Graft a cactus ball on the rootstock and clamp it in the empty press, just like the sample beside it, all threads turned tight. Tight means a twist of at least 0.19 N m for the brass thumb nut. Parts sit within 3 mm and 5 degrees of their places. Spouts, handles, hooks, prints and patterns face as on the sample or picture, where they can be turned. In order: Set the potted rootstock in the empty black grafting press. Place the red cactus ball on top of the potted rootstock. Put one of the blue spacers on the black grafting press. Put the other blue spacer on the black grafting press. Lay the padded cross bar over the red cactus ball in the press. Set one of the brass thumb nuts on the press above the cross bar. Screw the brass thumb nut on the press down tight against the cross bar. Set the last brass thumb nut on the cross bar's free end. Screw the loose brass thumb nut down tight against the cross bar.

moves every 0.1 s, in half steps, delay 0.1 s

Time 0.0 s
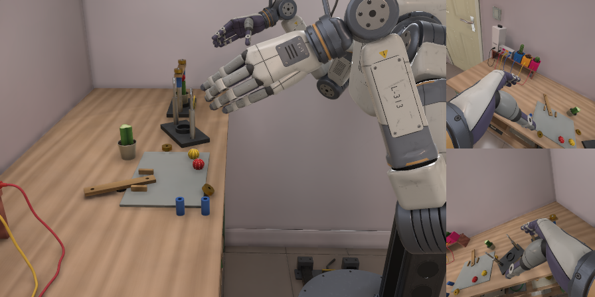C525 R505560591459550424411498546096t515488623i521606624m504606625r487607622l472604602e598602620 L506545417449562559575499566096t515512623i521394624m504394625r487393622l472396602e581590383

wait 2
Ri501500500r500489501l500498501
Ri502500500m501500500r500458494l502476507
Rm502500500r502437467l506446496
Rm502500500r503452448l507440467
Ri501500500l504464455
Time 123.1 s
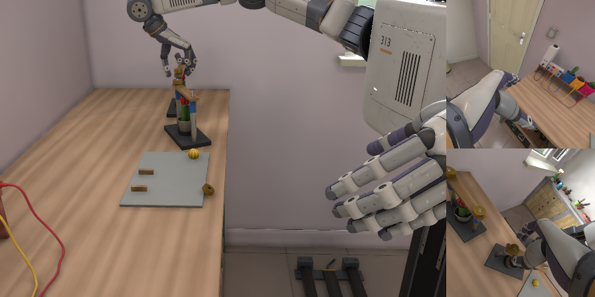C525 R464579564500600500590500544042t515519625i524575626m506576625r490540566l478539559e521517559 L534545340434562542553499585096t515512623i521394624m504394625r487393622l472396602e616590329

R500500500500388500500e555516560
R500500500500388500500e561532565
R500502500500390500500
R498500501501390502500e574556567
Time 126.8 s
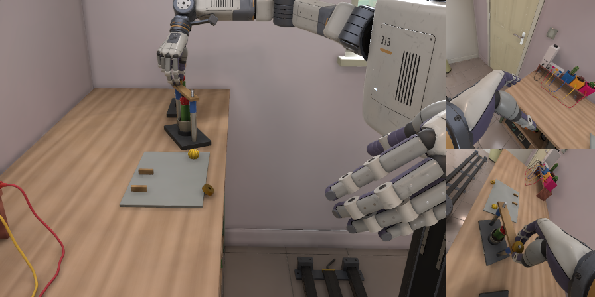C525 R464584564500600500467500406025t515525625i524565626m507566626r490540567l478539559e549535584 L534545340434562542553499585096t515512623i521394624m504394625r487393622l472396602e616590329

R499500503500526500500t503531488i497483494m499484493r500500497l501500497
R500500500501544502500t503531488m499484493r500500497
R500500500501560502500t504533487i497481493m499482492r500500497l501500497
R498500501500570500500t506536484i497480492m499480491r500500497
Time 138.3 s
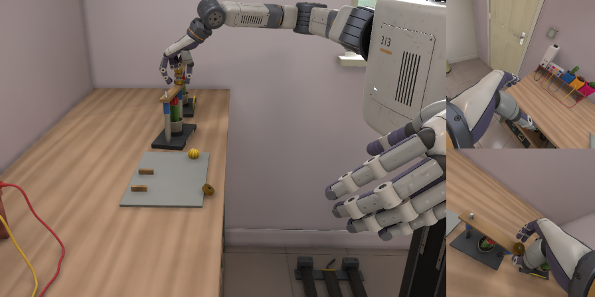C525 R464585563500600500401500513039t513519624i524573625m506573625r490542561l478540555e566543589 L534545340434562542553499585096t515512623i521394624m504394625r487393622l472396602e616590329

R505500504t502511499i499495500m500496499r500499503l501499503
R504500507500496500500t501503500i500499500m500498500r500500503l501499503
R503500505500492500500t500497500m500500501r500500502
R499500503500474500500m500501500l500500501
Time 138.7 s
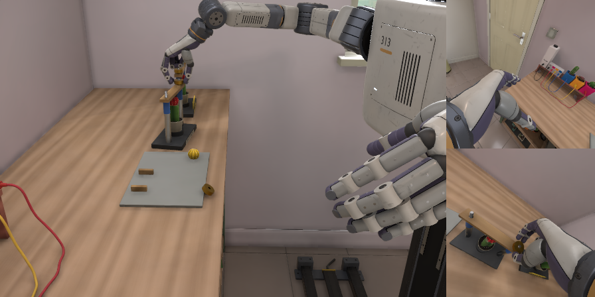C525 R465584564500600500401500511031t515525624i524571625m506571625r490540565l479539559e567543589 L534545340434562542553499585096t515512623i521394624m504394625r487393622l472396602e616590329

R500502500500446500500m500501500
R500500500500430500500e502506499
R501500502500432500500
R500498500500448500500
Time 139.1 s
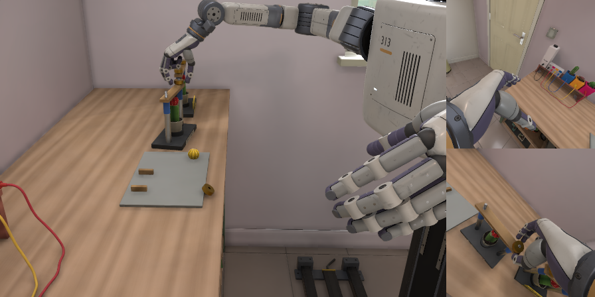C525 R465585564500600500403500477035t515521624i524572625m506572625r490540566l479539560e568544590 L534545340434562542553499585096t515512623i521394624m504394625r487393622l472396602e616590329

hold
hold
hold
R500500500t500505500i500495500m500494500
Rt500503500i500498500m500498500
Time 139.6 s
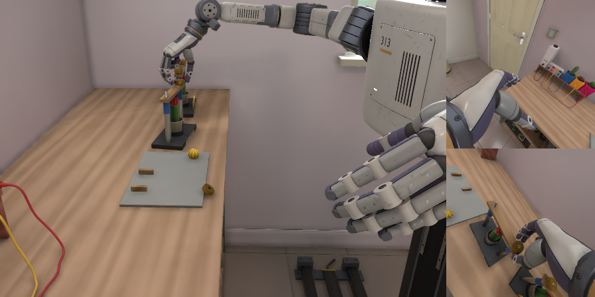C525 R465584564500600500408500461036t515521624i524572625m506572625r490540566l479539560e566543589 L534545340434562542553499585096t515512623i521394624m504394625r487393622l472396602e616590329

Rt502517496i499493498m500492497r500500498l500500498
R500500500500502500500t500503500i500496500m500495500r499500500l501500500
R500500500500504500500t500496501r500500501
R499502498500508500500t501509498i499497500m500496499r501500500l501500500
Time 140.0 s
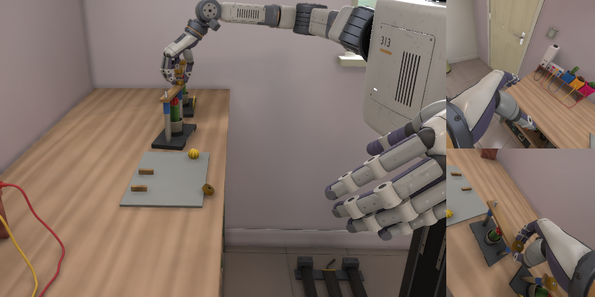C525 R465585564500600500408500461024t515527623i524567625m506566625r490540565l479539559e566543589 L534545340434562542553499585096t515512623i521394624m504394625r487393622l472396602e616590329

R500506500500520500500t503528490i498490496m500490494r500500497l500500498
R502506499500532500500t505541481i498482493m499483491
R501506497500540500500r500500497l500500497
R498506497500544500500t508539482i497481494m499480492r500500497
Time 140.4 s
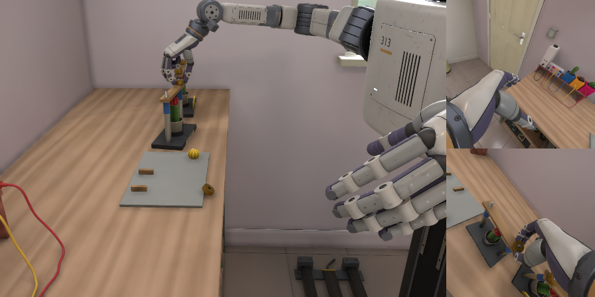C525 R465585564500600500404500472021t513529623i524565624m506565624r490540564l479539558e567544590 L535545340434562542553499585096t515512623i521394624m504394625r487393622l472396602e616590329

R498506497500544500500m500480491l501501498
R498506497500544500500t512539481r500500497l501501498
R499506498502544499500t514538482i497484494l500501498
R499506498501542497500t516537484i498486495m499481492r500501497l500500498
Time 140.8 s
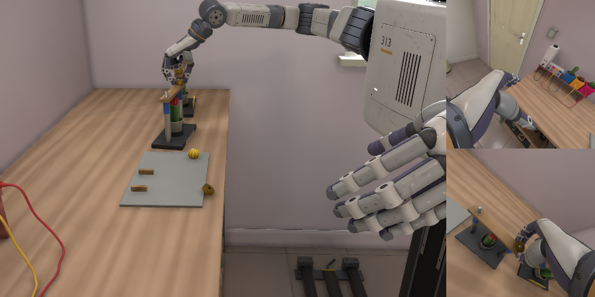C525 R465585563499600500400499501019t506529623i523563624m506565624r490540560l479540555e567543590 L535545340434562542553499585096t515512623i521394624m504394625r487393622l472396602e616590329

R499506498499528498500t518535485i498487495m499482492l500500498
R498506501t518534486i498489496r500501498l500501498
R499506503500504500500t519532487i498491497m500483493
Rt520531488r500501499l500501499
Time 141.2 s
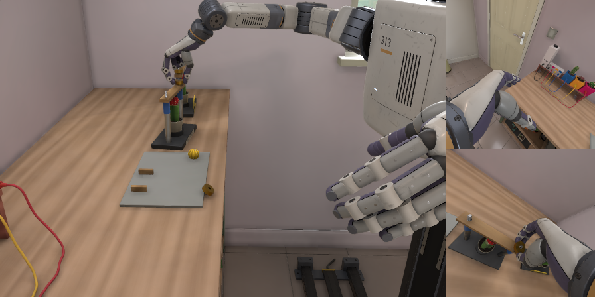C525 R464585563499600500402499519019t506529623i524561624m506566625r490541557l479540552e566543589 L535545340434562542553499585096t515512623i521394624m504394625r487393622l472396602e616590329

Rt520530488i498492497m499484493l500501499
Rt521529489r499501499
R500506500501498497500t511515496i498496498m499492497
R500502500501490497500t499500500i500499500m500499500r500499500l500499501
R498500501499484498500t499498500i500502500m500502500
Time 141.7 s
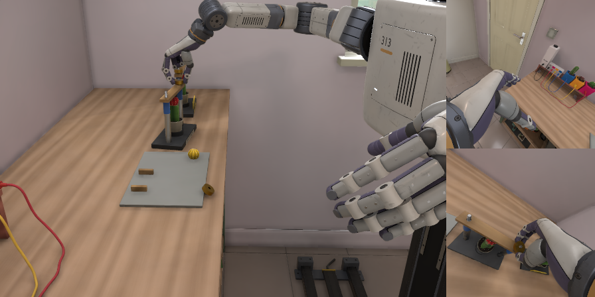C525 R465585563499600500402499519020t507529623i524562624m507566625r490542556l478542551e566543589 L535545340434562542553499585096t515512623i521394624m504394625r487393622l472396602e616590329

R498498501500480500500t501496500i500504500m500503500
R501498502500484500500t504492500i500510500m500508500r500500502l501500502
R500498500t508492501i500510501r500500504l501498503
R500498500t507496501i500506501m500502500r500499503l501499505
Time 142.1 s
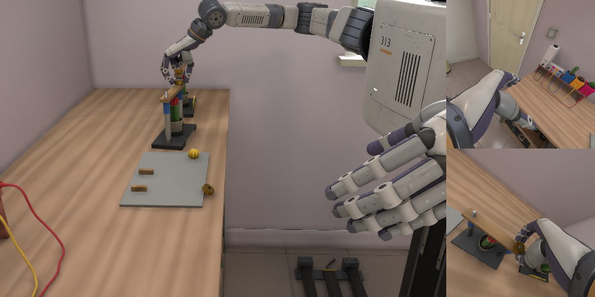C525 R464585563500600500400500507030t506523623i524567624m507571625r490541557l478541552e567543589 L534545340434562542553499585096t515512623i521394624m504394625r487393622l472396602e616590329

Rt505500501r500499506
Rl500500503
R501500497500502500500t502500500i499501500m500501500r500500504
R497492481500512500500l500500502
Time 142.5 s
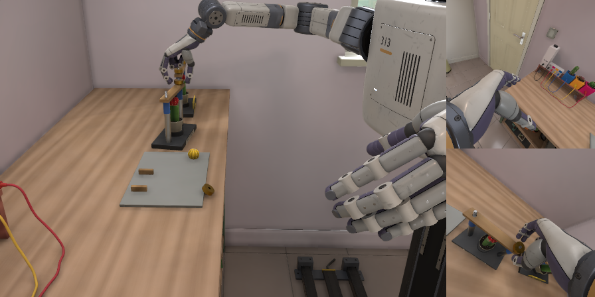C525 R464584563500600500400500506038t514520624i524573625m507573625r490540564l479540557e567543590 L534545340434562542553499585096t515512623i521394624m504394625r487393622l472396602e616590329

R492488458500522500500
R486490430500518500500r500500501
R484502413
R483508404
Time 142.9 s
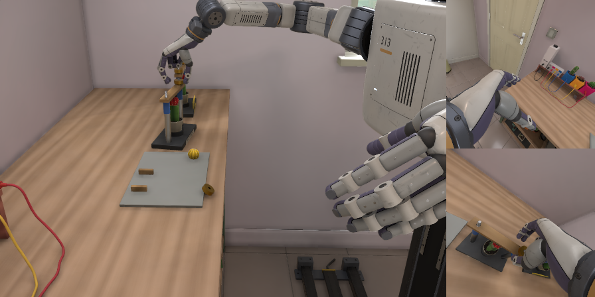C525 R463583556500600500401500517040t515519624i523574625m507574625r490540566l478540559e562541589 L534545340434562542553499585096t515512623i521394624m504394625r487393622l472396602e616590329

R483514411
R489522438e460484483
R496530467e479490490
R499524491e495496496
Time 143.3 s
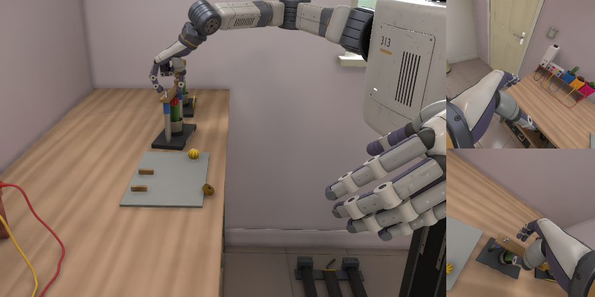C525 R460585539500600500401500517040t515519624i523574625m507574625r490540566l478540559e552538585 L534545340434562542553499585096t515512623i521394624m504394625r487393622l472396602e616590329

Re499500498
hold
hold
hold
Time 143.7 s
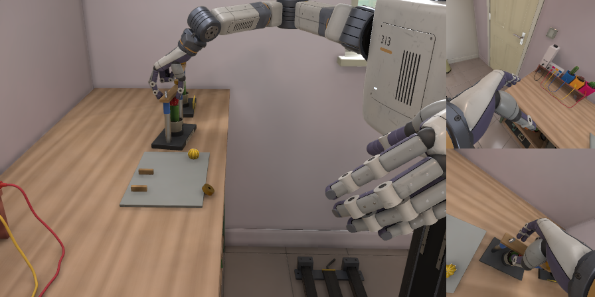C525 R460588538500600500401500517040t515519624i523574625m507574625r490540566l478540559e551537585 L534545340434562542553499585096t515512623i521394624m504394625r487393622l472396602e616590329

Rt500504500i500496500m499496500
hold
R500500500t500504500i500496500m500496500
Rt500503500i500496500m500496500
